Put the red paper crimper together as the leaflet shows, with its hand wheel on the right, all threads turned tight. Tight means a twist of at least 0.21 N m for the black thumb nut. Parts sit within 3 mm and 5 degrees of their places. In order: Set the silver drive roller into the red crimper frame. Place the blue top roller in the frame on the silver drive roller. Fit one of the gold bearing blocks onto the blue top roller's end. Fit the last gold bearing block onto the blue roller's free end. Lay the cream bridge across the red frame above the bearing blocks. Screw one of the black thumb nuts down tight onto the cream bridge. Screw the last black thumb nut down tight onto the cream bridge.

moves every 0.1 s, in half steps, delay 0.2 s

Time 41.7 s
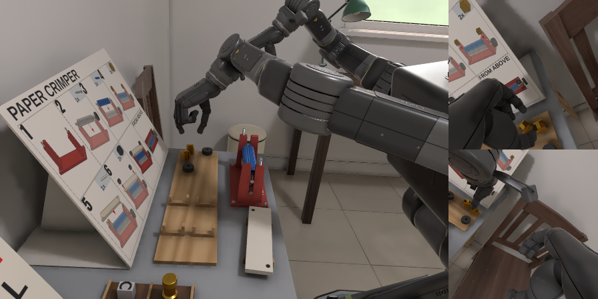C526 R528558488500600500400500500058t515510624i523583625m507583625r490540566l478539559e601544540 L486586448500600500599500516018t515477624i515430626m506457574r490460566l478461560e541538377

L502534498e496534506
L502528498e498534502
L502516498
hold
L502498498500500500500
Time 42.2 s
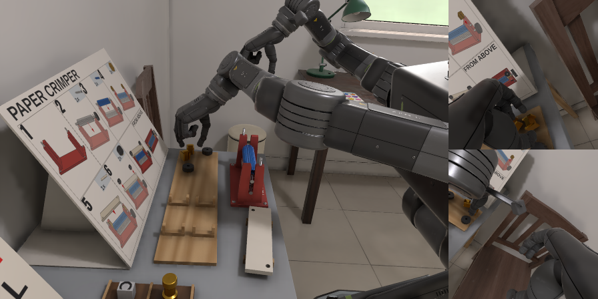C526 R528558488500600500400500500058t515510624i523583625m507583625r490540566l478539559e601544540 L486595448500600500599500516018t515477624i515430626m506457574r490460566l478461560e540545377

hold
hold
Lt500495500i500507499
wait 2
Lt500496500i500504500
Li500504500
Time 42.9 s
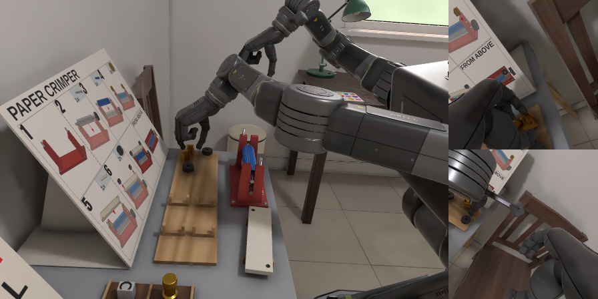C526 R528558488500600500400500500058t515510624i523583625m507583625r490540566l478539559e601544540 L486597448500600500599500516013t515473624i515435625m506457574r490460566l478461560e540546377

Lt500497500
Lt500496500i500499500
Lt500495499i501505499m500500499l501500499
Lt501489497i502512496m500500497r500500497l501500497
Lt501485495i503518494
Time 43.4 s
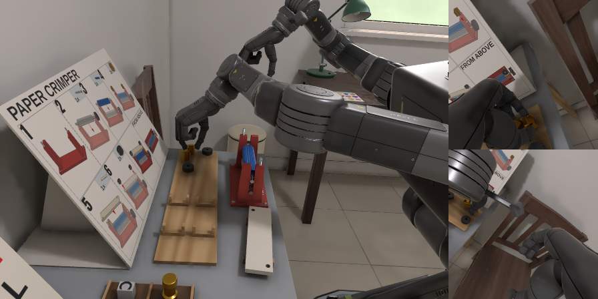C526 R528558488500600500400500500058t515510624i523583625m507583625r490540566l478539559e601544540 L486596448500600500599500516008t515469624i515438625m506457574r490460566l478461560e540546377

L502480498m500500497r500500497
L504448498t502484495i503517494m500500497r500500497l501500498
L506414496m500500497l501500498
L514392492m500500497r500500497l500500498
L524394488500506500500i502516494m500500497r500500497l500500498
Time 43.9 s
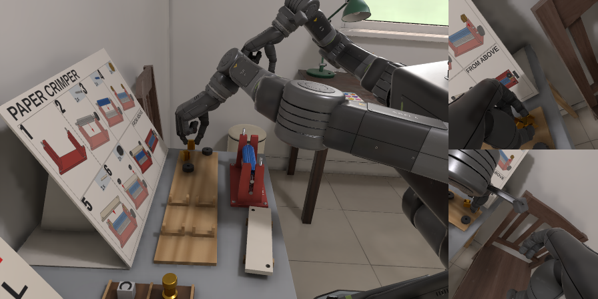C526 R528558488500600500400500500058t515510624i523583625m507583625r490540566l478539559e601544540 L486591448500600500599500516006t515469624i516440625m506456570r490460562l479461556e540545377

L536410484500514500500e500450470
L538440484502524502500m500500497r500499497l500499498
L530464486504532504500e492474444
L524482488504538504500m500500497l500499498e492480442
L520488490504540504500e494482444
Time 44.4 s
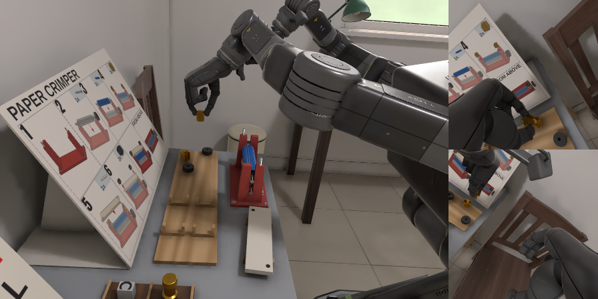C526 R528558488500600500400500500058t515510624i523583625m507583625r490540566l478539559e601544540 L493571445499600501600501505006t515469624i516440625m506456566r490460558l479460553e540533371

L522488490504542504500m500499498r500499499l500499499
L522488490504542504500
L524490488504540504500
L526492488504540504500r499499499
L526492488504542504500
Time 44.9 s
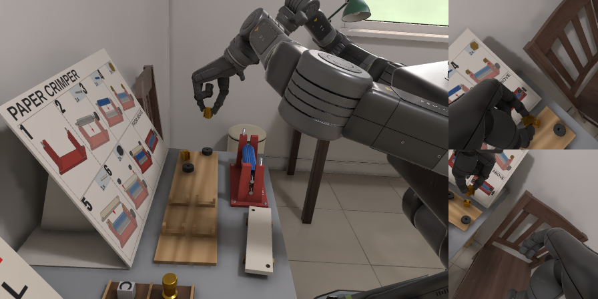C526 R528558488500600500400500500058t515510624i523583625m507583625r490540566l478539559e601544540 L497568443496600505596505472006t515469624i516440625m506455563r490459557l478459551e538530357

L528494486504542504500
L530496486504540504500
L530496486504540504500e500516456
L530496486504542504500e500518460
L532498486504542504500e502516458
